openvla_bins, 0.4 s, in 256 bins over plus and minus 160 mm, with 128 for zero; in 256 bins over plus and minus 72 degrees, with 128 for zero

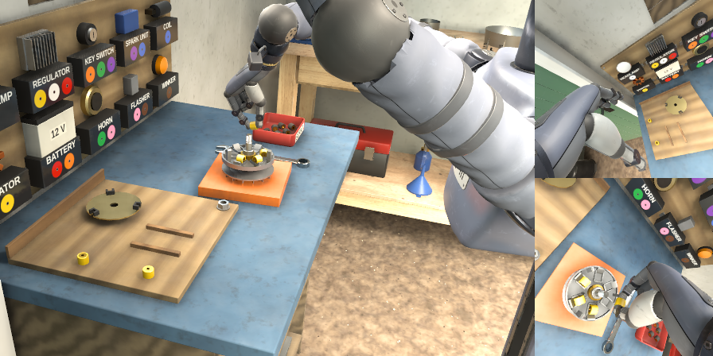R -31 -117 1161, 26 81 53, -92 3 40, 2, tips 15 34 124, 16 58 126, 7 45 62, -10 42 57, -22 41 51. L -126 -260 754, -6 88 47, 100 9 -4, 96, tips 15 12 123, 21 -106 124, 4 -106 125, -13 -107 122, -28 -104 102. Base. Camera 570, 6 -88 -46

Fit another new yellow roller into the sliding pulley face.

129 149 142 128 131 129 0 128 128 128 128 128 128 128 128 128 128 129 127 128 128 128 128 128 128 128 128 128 255 128 128 128 128 128 128 128 128 128 128 128 128 128 128 128 128 128 128
